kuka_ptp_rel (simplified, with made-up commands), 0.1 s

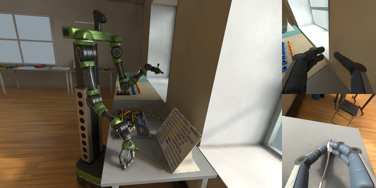R joints 18 6 71 -1 -31 107, 568 -466 12, 21 -72 -67, -81 -51 30, 7, tips 0 -13 144, 12 9 144, -12 14 146. L joints 38 8 127 0 -64 99, 469 635 433, 15 93 -34, 98 -19 -9, 23, tips 0 21 145, 12 -20 146, -12 -20 146. Torso joints 751. Base. Camera 896 -1112 738, -34 88 -32, 93 37 5

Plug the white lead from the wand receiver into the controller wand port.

R: GRIP(10.1)
R: SET_thumb({thumb_x 0.0, thumb_y -3.3, thumb_z 1.3})
R: SET_index({index_x 0.0, index_y 0.0, index_z 1.9})
L: GRIP(23.6)
